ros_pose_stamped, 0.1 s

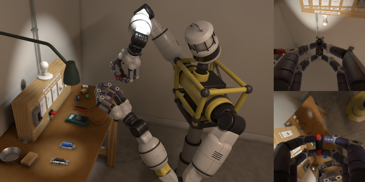R 563 -171 1278, 21 -31 -93, -56 74 -38, 18, tips 30 -23 209, 29 21 209, -29 18 208, -29 -19 209. L 717 -37 1273, 56 -74 37, 80 60 0, 11, tips 30 17 232, 29 -19 234, -29 -19 235, -29 21 234. Camera 936 1361 2171, -26 -81 -53, -96 26 8
right_pose: {position: {x: 0.5626, y: -0.1714, z: 1.2783}, orientation: {x: -0.310, y: 0.931, z: -0.186, w: 0.052}}
right_gripper: {position: 0.0180}
right_thumb: {thumb_x: 0.0297, thumb_y: -0.0228, thumb_z: 0.2089}
right_index: {index_x: 0.0295, index_y: 0.0208, index_z: 0.2090}
right_middle: {middle_x: -0.0295, middle_y: 0.0177, middle_z: 0.2085}
right_ring: {ring_x: -0.0295, ring_y: -0.0188, ring_z: 0.2086}
left_pose: {position: {x: 0.7171, y: -0.0375, z: 1.2726}, orientation: {x: 0.251, y: 0.501, z: -0.370, w: 0.741}}
left_gripper: {position: 0.0109}
left_thumb: {thumb_x: 0.0303, thumb_y: 0.0173, thumb_z: 0.2320}
left_index: {index_x: 0.0295, index_y: -0.0192, index_z: 0.2338}
left_middle: {middle_x: -0.0295, middle_y: -0.0194, middle_z: 0.2352}
left_ring: {ring_x: -0.0295, ring_y: 0.0209, ring_z: 0.2343}

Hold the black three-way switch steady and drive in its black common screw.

right_pose: {position: {x: 0.5794, y: -0.1583, z: 1.2783}, orientation: {x: -0.311, y: 0.930, z: -0.185, w: 0.057}}
right_gripper: {position: 0.0032}
right_thumb: {thumb_x: 0.0297, thumb_y: -0.0080, thumb_z: 0.2008}
right_index: {index_x: 0.0295, index_y: -0.0031, index_z: 0.1957}
right_middle: {middle_x: -0.0295, middle_y: -0.0021, middle_z: 0.1974}
right_ring: {ring_x: -0.0295, ring_y: 0.0023, ring_z: 0.1966}
left_pose: {position: {x: 0.7161, y: -0.0379, z: 1.2736}, orientation: {x: 0.252, y: 0.500, z: -0.370, w: 0.741}}
left_gripper: {position: 0.0000}
left_thumb: {thumb_x: 0.0299, thumb_y: -0.0050, thumb_z: 0.2214}
left_index: {index_x: 0.0295, index_y: 0.0181, index_z: 0.2137}
left_middle: {middle_x: -0.0295, middle_y: 0.0226, middle_z: 0.2122}
left_ring: {ring_x: -0.0295, ring_y: -0.0190, ring_z: 0.2133}
